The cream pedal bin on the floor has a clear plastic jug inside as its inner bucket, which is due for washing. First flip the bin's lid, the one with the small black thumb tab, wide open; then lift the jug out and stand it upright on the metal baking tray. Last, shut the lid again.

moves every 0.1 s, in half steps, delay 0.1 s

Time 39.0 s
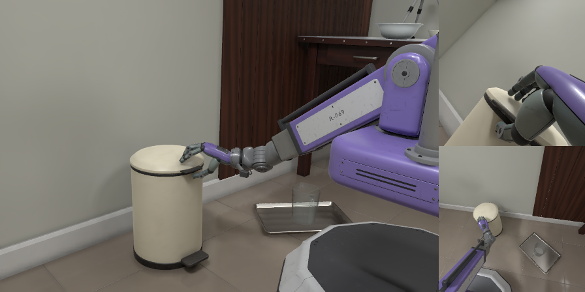C517 R479609539422562508439421506050t515515622i521580623m504580623r488581619l473582606e549585522

R549496476
R561490490
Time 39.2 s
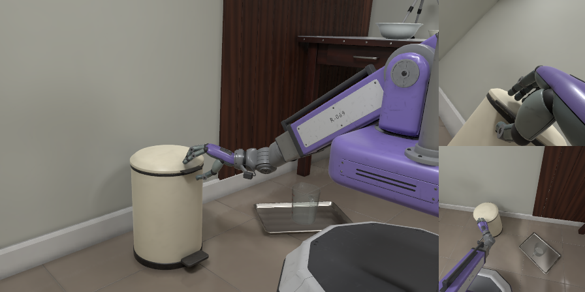C517 R483609536422562508439421506050t515515622i521580623m504580623r488580619l473582606e552585520

R569480521
R571474548500498500500
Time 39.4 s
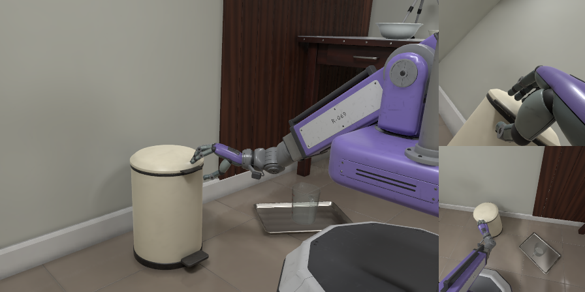C517 R490608536422562508439421506050t515515622i521580623m504580623r488580619l473582606e557584518

R571472562
R567474561
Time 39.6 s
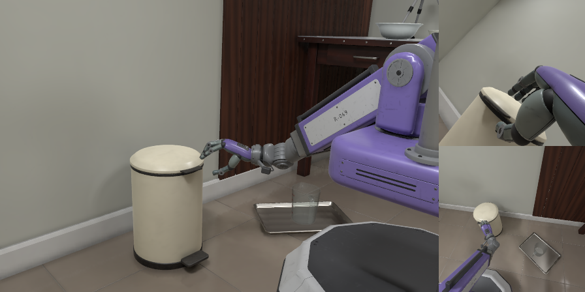C517 R497605541421561508439421506050t515515622i521580623m504580623r488580619l473582606e563581522

R554478551
R538486535
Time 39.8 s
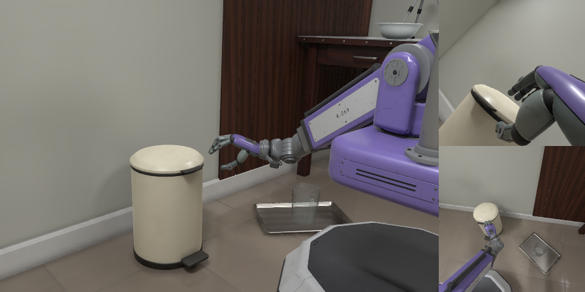C517 R503602547421561508439421506050t515515622i521580623m504580623r488580619l473582606e568579527

R520492520
hold
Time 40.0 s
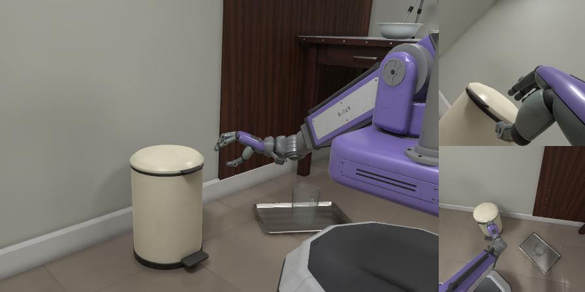C517 R506601550421561507439421506050t515515622i521580623m504580623r488580619l473582606e572578530

hold
hold
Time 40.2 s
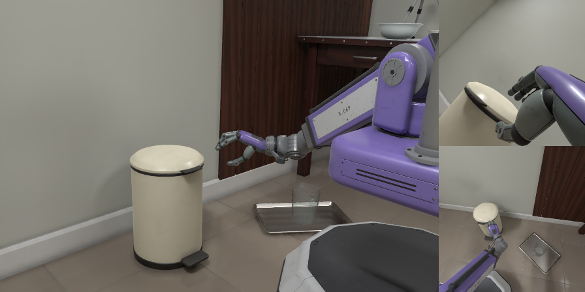C517 R507601551422562507439421506050t515515622i521580623m504580623r488580619l473582606e572578531

hold
hold
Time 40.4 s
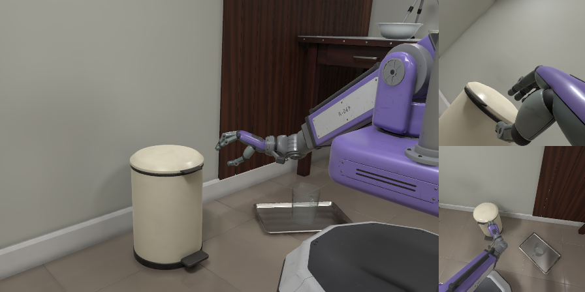C517 R507601551422562507439421506050t515515622i521580623m504580623r488581619l473582606e572578531

hold
hold
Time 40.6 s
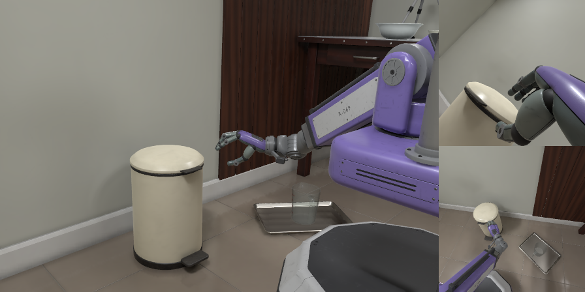C517 R507601551422562508439421506050t515515622i521580623m504580623r488580619l473582606e572578531

hold
hold
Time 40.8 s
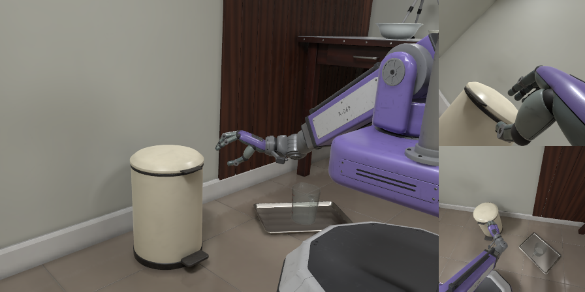C517 R507601551422562508439421506050t515515622i521580623m504580623r488581619l473582606e572578531

done
